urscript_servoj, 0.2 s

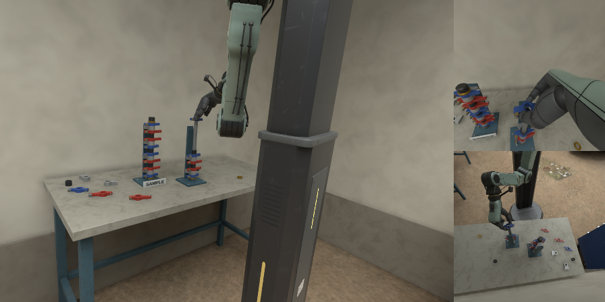R joints 53 17 108 30 -90 7, 533 -347 1086, 31 36 -88, 77 -64 1, 13, tips 21 33 149, 20 77 150, 9 54 76, -13 52 67. Torso joints 773. Base. Camera -320 626 1205, 54 -81 -21, -82 -57 9
servoj([0.9195, 0.3033, 1.8886, 0.5267, -1.5647, 0.1148])
rq_move(226)
set_thumb([0.021, 0.033, 0.149])
set_index([0.020, 0.077, 0.150])
set_middle([0.009, 0.054, 0.076])
set_ring([-0.013, 0.052, 0.067])
set_torso([0.773])
set_base([0.000, 0.000, 0.0000])

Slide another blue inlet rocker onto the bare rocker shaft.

servoj([0.9209, 0.2916, 1.8702, 0.5298, -1.5420, 0.0940])
rq_move(254)
set_thumb([0.023, 0.053, 0.144])
set_index([0.023, 0.058, 0.144])
set_base([0.000, 0.000, -0.0005])
